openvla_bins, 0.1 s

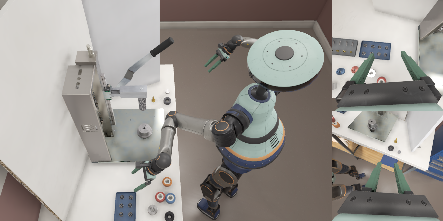R 253 -259 1739, -67 61 42, -36 -76 54, 36. L -149 339 1390, -60 53 60, -21 -83 52, 80. Camera 2372, 2 -58 -81

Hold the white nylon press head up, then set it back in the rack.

128 128 128 128 128 128 115 143 137 137 128 136 123 255
